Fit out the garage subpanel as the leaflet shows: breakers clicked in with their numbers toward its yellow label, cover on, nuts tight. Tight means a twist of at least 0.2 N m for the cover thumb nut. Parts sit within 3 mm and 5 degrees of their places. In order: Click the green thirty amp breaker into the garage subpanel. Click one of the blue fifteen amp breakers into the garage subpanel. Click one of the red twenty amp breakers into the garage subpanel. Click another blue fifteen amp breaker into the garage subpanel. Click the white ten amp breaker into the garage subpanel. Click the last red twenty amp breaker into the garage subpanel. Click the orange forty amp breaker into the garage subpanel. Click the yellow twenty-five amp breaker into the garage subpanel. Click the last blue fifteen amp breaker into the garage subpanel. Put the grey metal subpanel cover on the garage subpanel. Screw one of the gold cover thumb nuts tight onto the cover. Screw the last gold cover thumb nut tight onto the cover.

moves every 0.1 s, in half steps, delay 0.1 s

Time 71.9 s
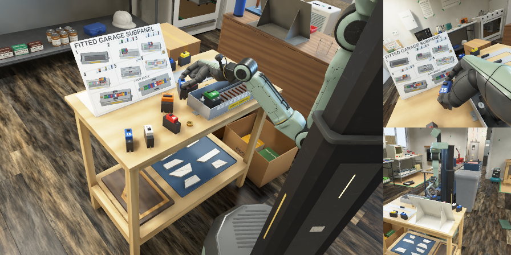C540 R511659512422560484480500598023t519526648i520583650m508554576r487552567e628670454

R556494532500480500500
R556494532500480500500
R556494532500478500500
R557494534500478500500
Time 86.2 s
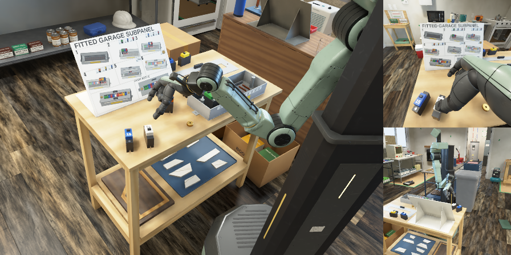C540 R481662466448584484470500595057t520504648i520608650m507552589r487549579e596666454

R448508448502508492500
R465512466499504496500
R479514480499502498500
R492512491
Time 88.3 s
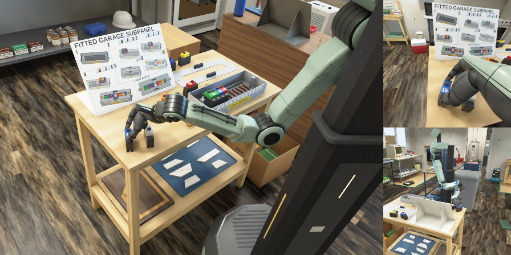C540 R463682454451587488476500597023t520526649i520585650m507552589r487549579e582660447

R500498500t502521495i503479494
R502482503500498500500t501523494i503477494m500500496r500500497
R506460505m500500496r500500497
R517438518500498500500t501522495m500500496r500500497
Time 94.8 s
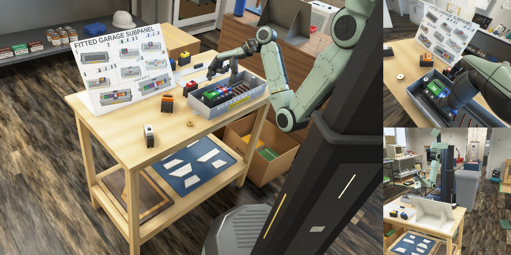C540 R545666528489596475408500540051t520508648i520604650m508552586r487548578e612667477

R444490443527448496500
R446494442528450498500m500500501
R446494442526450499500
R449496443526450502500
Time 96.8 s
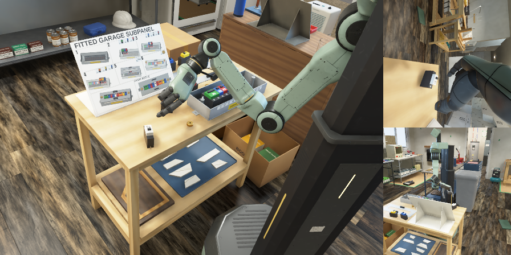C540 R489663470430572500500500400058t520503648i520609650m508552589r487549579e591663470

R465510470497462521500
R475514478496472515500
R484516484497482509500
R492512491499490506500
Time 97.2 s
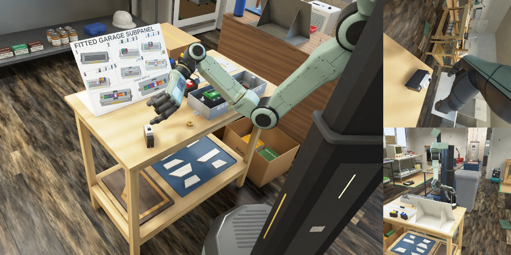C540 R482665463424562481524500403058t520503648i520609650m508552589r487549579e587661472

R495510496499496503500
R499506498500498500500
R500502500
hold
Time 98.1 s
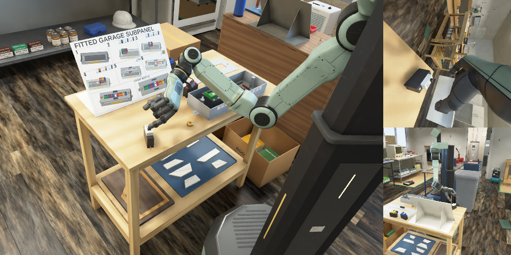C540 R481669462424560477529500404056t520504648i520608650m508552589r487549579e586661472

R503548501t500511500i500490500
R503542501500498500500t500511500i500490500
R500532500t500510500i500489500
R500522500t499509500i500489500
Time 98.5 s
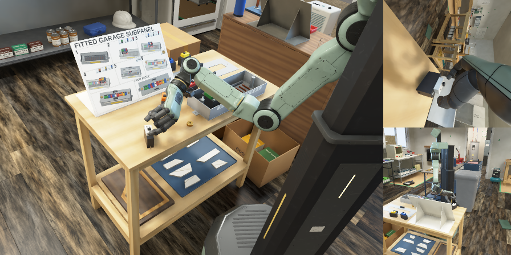C540 R482680462424560476530500405033t520520648i520593650m508552589r487549579e590662471

R500514500t499509500i500490500
Rt500507500i500499500
Rt501502500i501495499
Rt502510498i502486497m500500497r500500497
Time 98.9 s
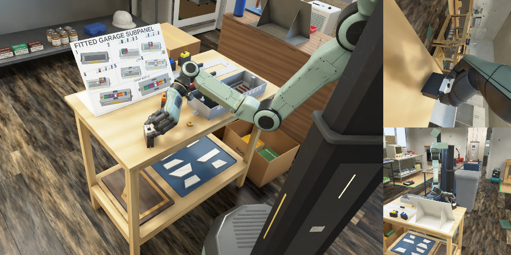C540 R482683462424560476530500405023t519526649i519586650m508552589r487549579e590662470

Rt502518495i503477494m500500496
R503498501500502500500t502519495m500500496r500500496
R506482505500506500500t503522495i504476494m500500496r500500497
R512462511500512500500m500500496r500500497
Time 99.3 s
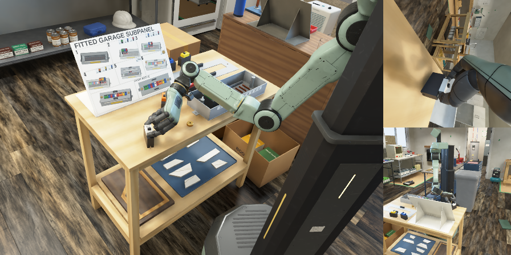C540 R482683462424560477529500404022t519527648i520584650m508553585r487549576e590663470

R529456524500526500500m500500496r500500497
R546458539500540500500m500500496r500501497
R558462545501550502500i503478494m500500496r500501497
R560466549501556502500
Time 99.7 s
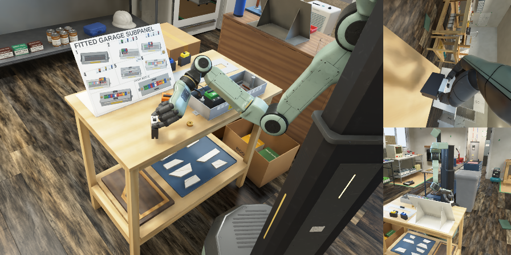C540 R489673469421561496505500400022t520526649i521583650m508553579r487549571e604667466

R559472552498558501500m500501497r500501497
R557476555499558503500
R557478555501558502500
R556478554500558500500r500501499
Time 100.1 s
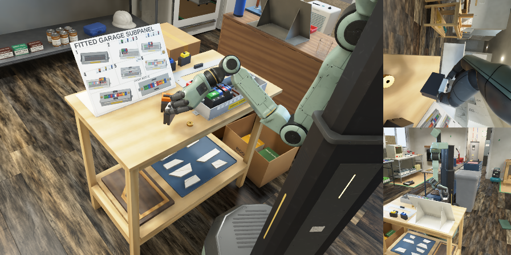C540 R501668481425560526467500406023t520526649i521583650m508554576r487550568e617670459

R556480554500560500500
R554482555503560501500
R554484555503558501500
R554484558503558501500
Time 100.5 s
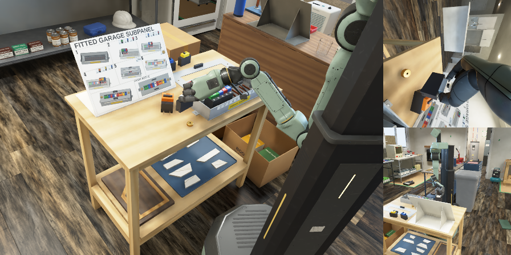C540 R514663494444561556429500429023t520526649i521583650m508554576r487551568e630670452

R552484559503560501500
R552486559502560499500
R552488559502558499500
R552488559502558499500
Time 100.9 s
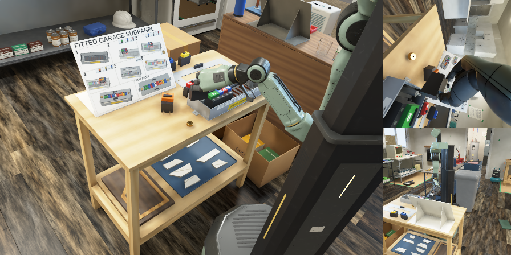C540 R528660508473561575406500467023t520526649i521583650m508554576r487551568e636669450

R552488562502560499500
R552490562502560499500
R553494563502560499500
R554494565502560499500
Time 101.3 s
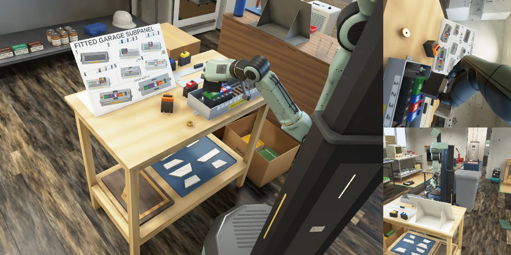C540 R541657522508561579401499511023t520526649i521583650m508554576r487551568e632670453

R554498565501560497500
R554502565501558497500
R548504559501552497500
R539508551501544497500
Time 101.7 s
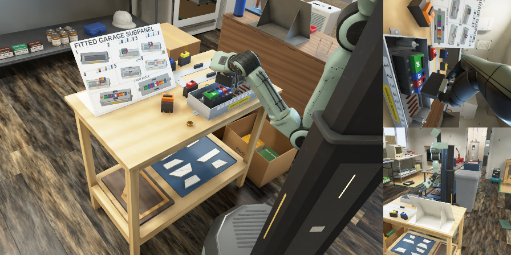C540 R555657536542561568415499553023t520526649i521583650m508554576r487551568e622670457

R530514537501534497500
R520516525502522499500
R509514513502512499500
R503512505
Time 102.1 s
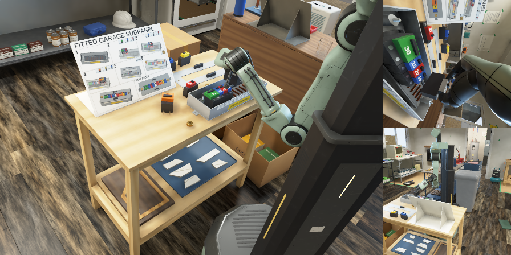C540 R563659544558560555432500573023t520526649i521583650m508554576r487551568e616669460

hold
R500502500
hold
hold
R498506501499502498500
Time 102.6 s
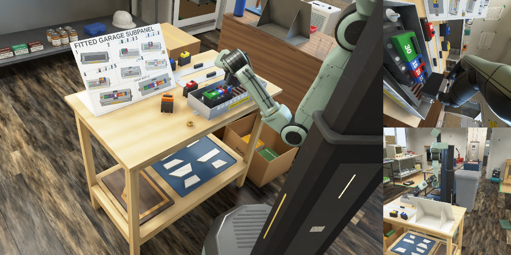C540 R564661545559560554433500574023t520526649i521583650m508554576r487551568e616669460

R496512501
R496522501501502497500
R498532501
R500538500
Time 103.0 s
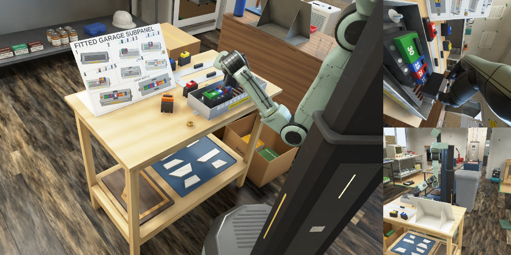C540 R563664545561559553434501575023t520526649i521583650m508554576r487551568e616669460

R501538497
R498538497
R497536499
R499534498
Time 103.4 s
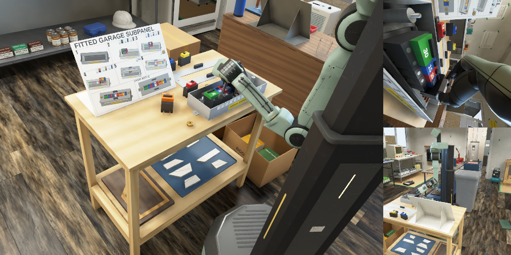C540 R563673545561559553434501576023t520526649i521583650m508554576r487551568e620670458

R501528497
R501524497501500502500
R502524496502500503500
R504524495503500505500
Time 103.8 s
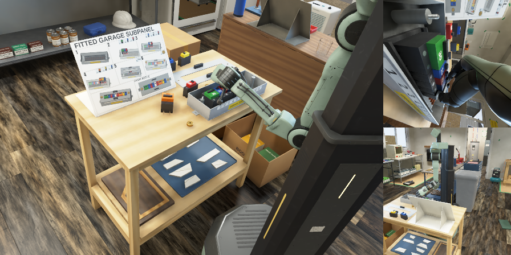C540 R563679545561559553434500576023t520526649i521583650m508554576r487551568e622670457

R505528494502498503500
hold
R506522498497500499500
hold
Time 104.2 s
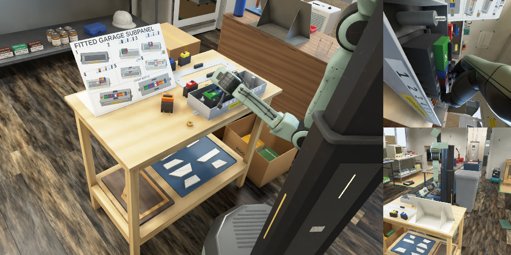C540 R563680544559559556434495575021t515529648i519586650m508554576r487551568e625670455

hold
R504514502493500497500t503510498i502487497
R502508503492500496500t501500500i500499500
R502502503492500496500t500499500i500501500
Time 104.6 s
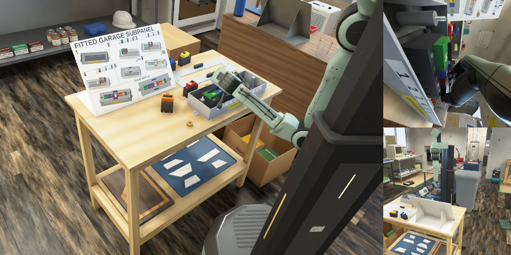C540 R563680544559559555434495575021t514529648i519586650m508554576r487551568e624670456

R501496504
R501482504496500498500t499500500i500501500
R499468503496502501500t499500500i500501500
R489454502493510507500t500496500i500505500m500500501r500500501
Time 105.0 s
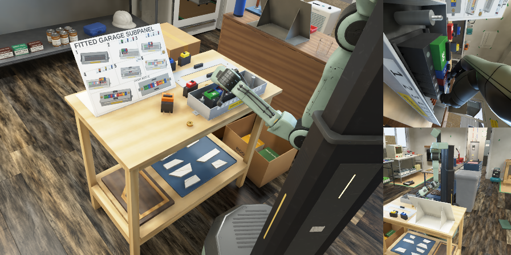C540 R563679544560559553434499575025t515526648i519587650m508554576r487551568e622670457

R482444505490518517500t503491500i500507500m500499506r500498506
R474452508485528527500t504489501i500509500m500500507r500499506
R468464510482534534500t503488501i500510500m500500507r500499507
R467474508483534536500t502489500i500510500m500500507r500499506
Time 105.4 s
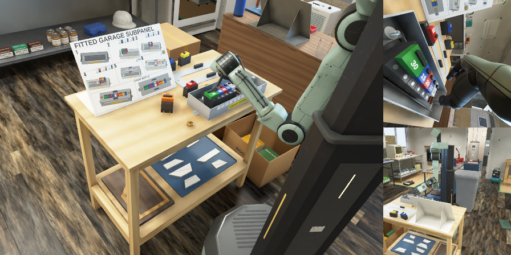C540 R559669545558571540445498584036t517519648i519595650m508553581r487550572e610669463

R468482507487534538500t501489500i500510500m499499506r500498505
R470488506488536540500r500499503
R470490506491536540500t501496500m500500502
R472492505494534541500
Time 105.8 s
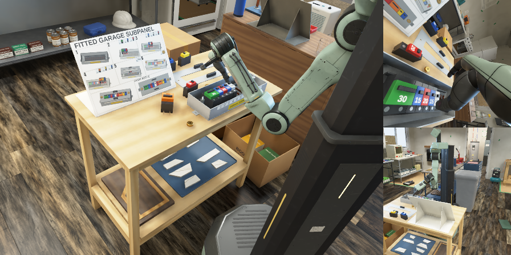C540 R551665545542589517471495595055t519505649i519607650m508552589r487548579e598665472

R472494502497534541500
R471494500500536539500
R470494499503536539500
R471496496503536539500
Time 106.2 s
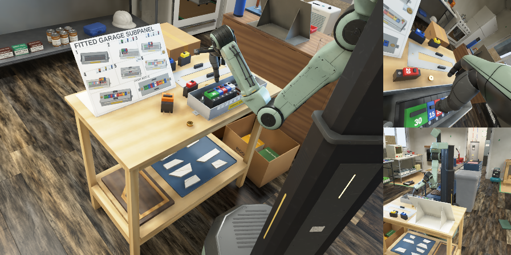C540 R543664545516599507500493600057t520504649i519608650m508553590r487548579e595663475

R472496495504536538500
R472494495506536537500
R471494493508538536500
R472496490510540536500
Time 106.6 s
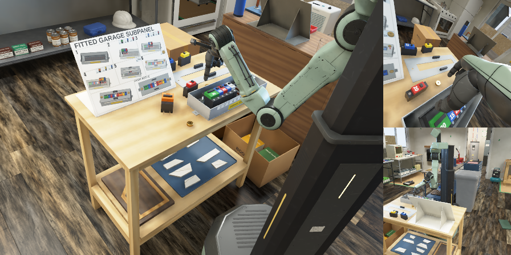C540 R536663545488599509529494595057t520504649i519608650m508553590r487548579e594663474

R470500489511538534500
R473502489510534529500
R477506491511530524500
R483512492510522518500
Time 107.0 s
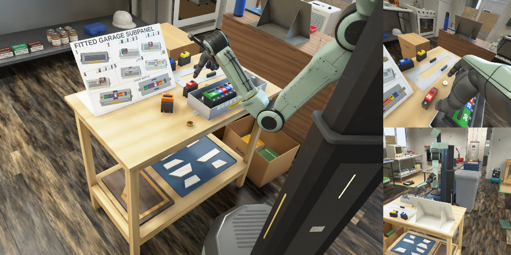C540 R528662543468592524557498582057t520504649i519608650m508553590r487548579e594664471

R489516495508514512500
R493514497505506507500
R497510499
R500506500
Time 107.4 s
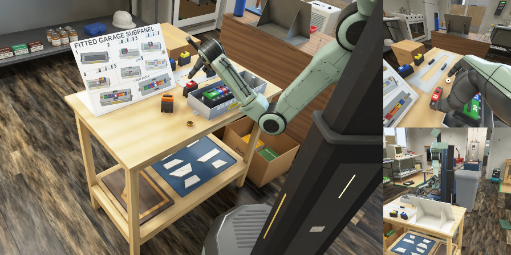C540 R525665542463587533566500575057t520504649i519608650m508553590r487548579e595665468

R500502500500502500500
R500500500
hold
hold
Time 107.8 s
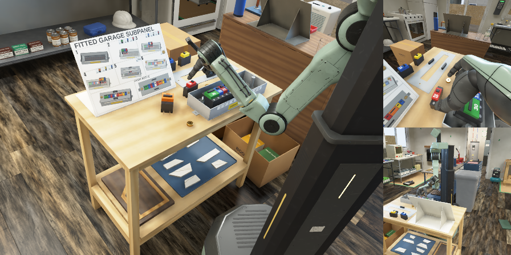C540 R525666542463587534567500574057t520504649i519608650m508553590r487548579e595665468

R493520507t500504500i500497500
R486542512t500508500i500494500
R483552514500502500500t500510500i500491500
R482552517t500511500i500490500
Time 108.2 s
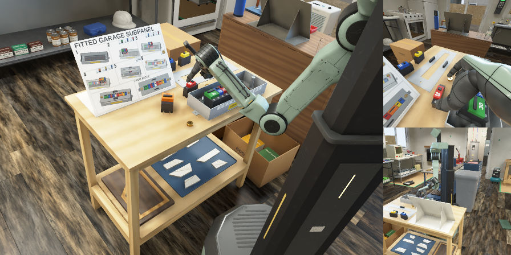C540 R523673544463587534567500574046t520511649i519602650m508553590r487548579e596665468

R484544516t500511500i500490500
R488534511t500510500i500490500
R493522507t500509500i501489500
R497514502t500509500i501489500
